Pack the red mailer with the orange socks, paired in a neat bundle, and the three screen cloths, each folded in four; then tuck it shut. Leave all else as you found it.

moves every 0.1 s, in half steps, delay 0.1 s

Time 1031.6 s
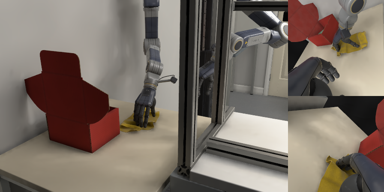C520 R503634542498600496463496407096t516483621i521605625m504604626r487605622l473601604e509572646 L558601537500600500598500520039t515480624i521426625m504426625r487425622l472424609e651550579

Rt499504501
Rt499505502
R500500500502500499500t499506502
R499496498506500499500
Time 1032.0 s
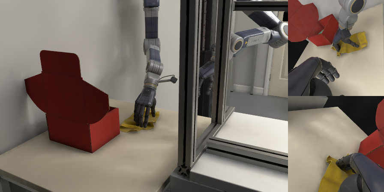C520 R503634542499600497463496407096t515485622i521605625m504605626r487605622l473600604e509572646 L558601537500600500598500520039t515480624i521426625m504426625r487425622l472424609e651550579

R497496499510500497500t500506502i500499501r500494500l500499501
R497494499510500494500t500510503i500495502m500497500r500492500l500498501
R497494499509500495500t500514503i500492502m500495500l500498501
R498496497508500498500m500495500
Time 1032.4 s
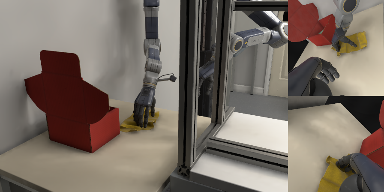C520 R503632541502600504463504407092t515495625i521601626m504603625r487599622l473599605e510572643 L558601537500600500598500520039t515480624i521426625m504426625r487425622l472424609e651551579

R497498495t500498499i500498500m500496500r500501500l499500500
R497498495503500498500t500495499m500499500r500498500l500498501
R497498495505500497500t500493498i500502499m500498500l499500500
R497498495505500497500t500500499i500498499m500496500l500499501
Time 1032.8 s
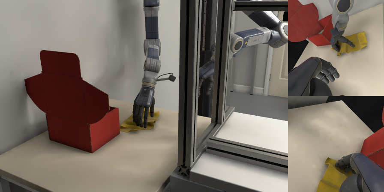C520 R502632540503600508463508407085t515498625i521597626m504599625r487597622l472597606e510572640 L558601537500600500598500520039t515480624i521426625m504426625r487425622l472424609e651550579

R497498495503500498500m500495500r500496500l500497501e509500483
R497498495503500498500t500503499i500496499m500495500r500497500
R497498495503500498500t500504500i500495500m500495500r500495500
R495498496505502497500t500505500i500495500m500495500l500497501
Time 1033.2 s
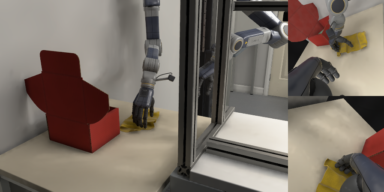C520 R502632539504599511463512408079t515500624i521594625m504593625r487593622l472594607e511572636 L558601537500600500598500520039t515480624i521426625m504426625r487425622l472424609e651551579

R498498497t500506500i500494500m500495500r500495500l500495502
R498500497m500496500
R496500497t500505500i500495500m500495500r500495500l500495501
R498500497t500502500i500498500m500499500r500494500l500494501
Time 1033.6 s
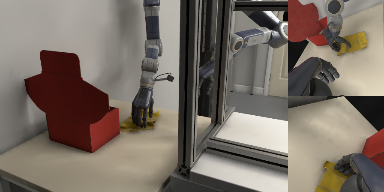C520 R501632537505599513463514408067t515506624i521587625m504588625r488588622l472590609e511571634 L558601537500600500598500520039t515480624i521426625m504426625r487425622l472424609e651551579

R498500497498500501500t500506500i500496500m500498500r500494500l500494500
R498500497i500496500m500496500r500497500l500498500
R498500497m500498500r500497500l500497500
R498500497498500501500i500497500m500498500
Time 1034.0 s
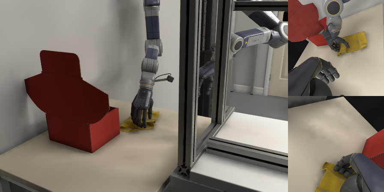C520 R501632536505599512463513408057t515511624i521582625m504584625r488582622l472584609e511571633 L558601537500600500598500520039t515480624i521426625m504426625r487425622l472424609e651551579

R498500497t500504500i500495500m500495500r500495500l500495500
R498500497t500504500i500495500
R497502499495500503500t500504500i500496500m500495500
R497504504485500506500t500501500i500499500m500500501r500496500l500497500
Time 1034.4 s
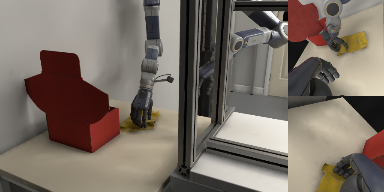C520 R500632535504599511463512408048t515515624i521577625m504579625r488577622l472579609e512571632 L558601537500600500598500520039t515480624i521426625m504426625r487425622l472424609e651551579

R501506506477500508500t500506500i500497500m500499500r500496500l500496500
R501506506475500509500t501510499i500495500m500498500r500496500
R500504504482500508500r500498500
R498504501491502505500t500502500i499500500m500499500r500502500l500502500
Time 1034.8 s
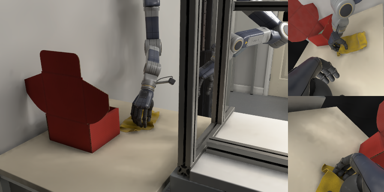C520 R500633535498600496462495407038t515522624i521573625m504577625r488573622l472575609e511572639 L558601538500600500598500520039t515480624i521426625m504426625r487425622l472424609e651551579

R496504497498504501500t500492501i500507500m500504500r500508500l500507500
R495504496502504499500t500488501i500509500m500505500r500509500l500509500 L500500500
R494506497502506499500t500488500m500505500
R495506498502506499500t500486500i500506500m500505500r500506500l501504500
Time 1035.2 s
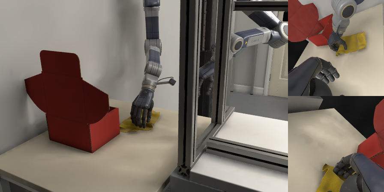C520 R499633533497600494460493408047t515518624i521579625m504580625r488580622l472583609e511572639 L558601537500600500598500520039t515480624i521426625m504426625r487425622l472424609e651551579

R496506500502504499500t500487500i500505500m500504500l501504500
R494506501502504499500t501486500i500506500m500505500r500506500
R493506499502506499500t501488500i500505500m500505500r500505500l500505499
R495506498503506501500t501488499i500505500m500505500r500505500l500505499
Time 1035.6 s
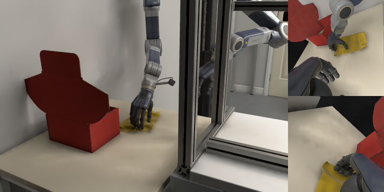C520 R499633532498600495457495410066t515505624i521586625m504586625r488587622l473588609e511572637 L558601537500600500598500520039t515480624i521426625m504426625r487425622l472424609e651551579

R495506498501506502500t501489499i500506500m500506500r500506500l500507498
R493504499500504500500i500505500m500505500
R493504499500504500500t501492499i500506500m500506500r500506500l500505498
R495504498500506500500t500495500
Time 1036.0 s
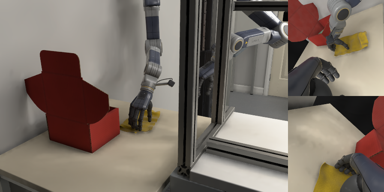C520 R497633531498600496454496411084t516493623i521593625m504592625r487593622l473594607e511572635 L558601537500600500598500520039t515480624i521426625m504426625r487425622l472424609e651551579

R496502500500506500500t500496500i500505500m500505500r500505500l499504498
R496502500500504500500t500499500i500503500
R496502500500504500500t500502500
Rt500503501l500502499
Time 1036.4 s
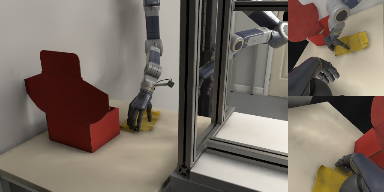C520 R497633530498600497451496413095t515488623i521599625m504598625r487599622l472596606e512571633 L558601537500600500598500520039t515480624i521426625m504426625r487425622l472424609e651551579

Rt500505501
Rt500506502
Rt500507502
Rt500507502
Rt500508501
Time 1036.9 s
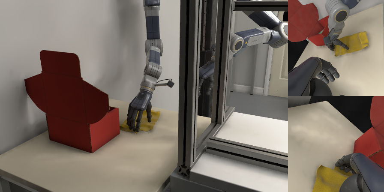C520 R496633530498600497450496413092t515491624i521599625m504598625r487599622l473597606e512571633 L558601537500600500598500520039t515480624i521426625m504426625r487425622l472424609e651551579

hold
Rt500507501
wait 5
Rt501504501
hold
hold
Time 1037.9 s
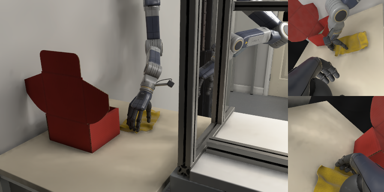C520 R496633530498600497450497413087t515496625i521599625m504598625r487599622l473597606e512571633 L558601537500600500598500520039t515480624i521426625m504426625r487425622l472424609e651551579

Rt501503501
hold
hold
Rt501503500
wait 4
R499496503
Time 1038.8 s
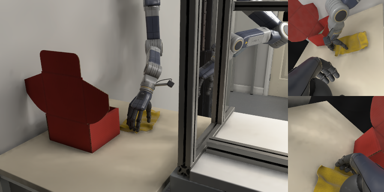C520 R496633530498600497450496413088t515496624i521599625m504598625r487599622l473597606e512571633 L558601537500600500598500520039t515480624i521426625m504426625r487425622l472424609e651551579

R499488503
R499482503t501501500
R499478503t500498500
R499478503
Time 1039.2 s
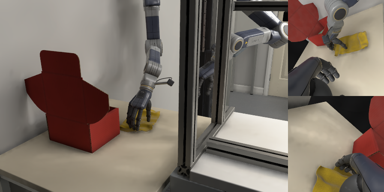C520 R496631530498600497450496413085t516498625i521599625m504598625r487599622l473597606e512571634 L558601537500600500598500520039t515480624i521426625m504426625r487425622l472424609e651551579

R499480503t499500500i500497500m500498500r500497500l500499500
R497484504500498500500t500505500
R493488504500496500500t500502500i500497500m500497500l500498501
R491490505t500501500m500499500r500497500
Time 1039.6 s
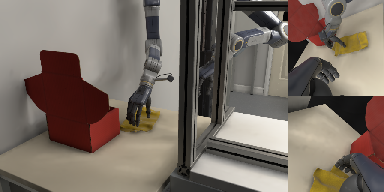C520 R496627531498600497451496413083t515498625i521596625m504597625r487597622l473594607e511571634 L558601537500600500598500520039t515480624i521426625m504426625r487425622l472424609e651550579

R490488506500498500500t500505500i500496500m500497500r500495500l499499500
R490488506500496500500t500504500i500495500m500495500
R491488505500496500500i500495500m500495500r500495500l500497501
R491490505500496500500t500503500i500496500m500495500r500496500l500498501
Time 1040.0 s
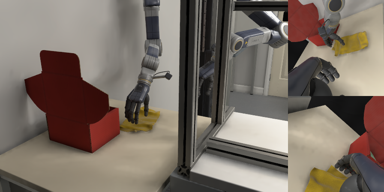C520 R494625531498600497453496412075t515503625i521592625m504593625r488592622l473592608e511572635 L558601537500600500598500520039t515480624i521426625m504426625r487425622l472424609e651550579

R491490505t500502500i500499500m500499500r500495500l500496501
R491490505500498500500t500507500i500497500m500499500r500496500l500496501
R491490505500496500500t500503500i500495500m500495500r500495500l500495500
R491490508500496500500t500503500i500495500
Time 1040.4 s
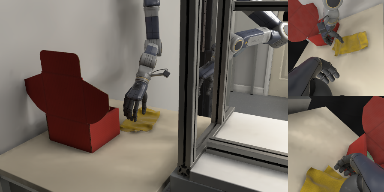C520 R492623532498600497455496411068t515506625i521588625m504590625r488586622l473588609e511572636 L558601537500600500598500520039t515480624i521426625m504426625r487425622l472424609e651550579

R491488508500496500500t500503500i500495500m500495500r500495500l500495500
R491488505i500495500m500495500l500497500
R491490505500498500500t500503500i500495500m500495500r500495500l500495500
R491488505499496498500t500503500i500495500m500495500l500497500
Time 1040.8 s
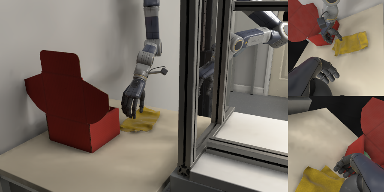C520 R490621533498600497458496410057t515510625i521582625m504583625r488581622l473582609e511572636 L558601537500600500598500520039t515480624i521426625m504426625r487425622l472424609e651550579

R491490505500496500500t500504500m500495500
R495494503m500497500
R499496503t500501500m499500500
Rt500506499i500497500m500499500
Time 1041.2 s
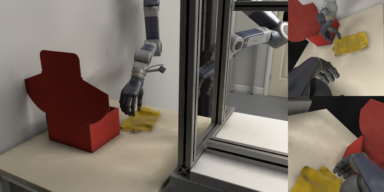C520 R489619533498600497459496409048t515514625i521577625m504577625r488578622l473580609e511572637 L558601537500600500598500520039t515480624i521426625m504426625r487425622l472424609e651550579

Rt500502500i500499500
Rt500506499i500497500m500498500
Rt499499500i500502500m500501500
R499500503t499496500i500505500m500504500r500502500l500503500
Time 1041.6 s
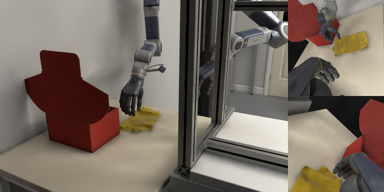C520 R489619533498600497459496409041t516519624i521574625m504576625r488578622l473580609e511572637 L558601537500600500598500520039t515480624i521426625m504426625r487425622l472424609e651550579

R501504506500498500500
R503510510t500496500i500504500m500503500r500503500l500503500
R506510510500496500500t500496500i500504500m500503500r500504500l500503500
R507510512t500496500m500503500r500504500l500503500
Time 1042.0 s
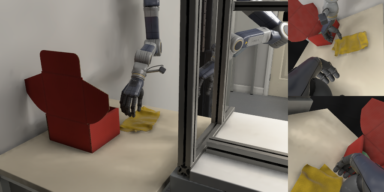C520 R489620534498600497460497408051t515514624i521580625m504580625r488580622l473583609e511572638 L558601537500600500598500520039t515480624i521426625m504426625r487425622l472424609e651550579

R505510513499496498500t500495500i500505500m500505500r500505500
R504512511i500503500m500503500r500503500l500503500
R504510511500498500500t500495500i500505500m500505500r500505500l500505500
R506510510502496499500i500503500m500503500r500503500
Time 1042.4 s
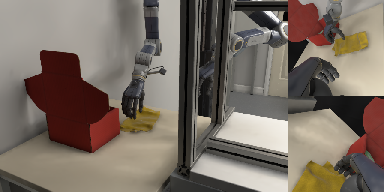C520 R491623536499600497463497407061t515509624i521585625m504585625r488585622l472587609e510572640 L558601537500600500598500520039t515480624i521426625m504426625r487425622l472424609e651550579

R506510510502496499500t500494500i500505500m500506500r500506500l501502499
R504512511t500496500i500503500m500503500r500503500l500502499
R505512513500498500500t501494500i500506500m500506500r500506500l500505498
R505510513500496500500i500504500m500503500r500503500
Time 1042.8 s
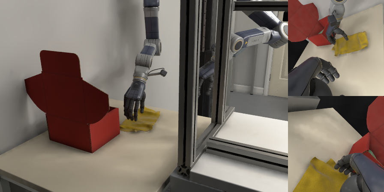C520 R492625538499600498465498406072t515503624i521590625m504590625r487591622l473589609e510572642 L558601537500600500598500520039t515480624i521426625m504426625r487425622l472424609e651551579

R506510510500496500500t500494500i500506500m500506500r500506500l499507497
R506512510500496500500t500496500l499506498
R504514507
R500514504
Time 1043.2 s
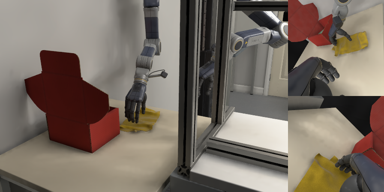C520 R493628541499600498468498405085t515497624i521597625m504596625r487597622l472596607e510572644 L558601537500600500598500520039t515480624i521426625m504426625r487425622l472424609e651551579

R498512501
R499514503
R501514502
R501512502
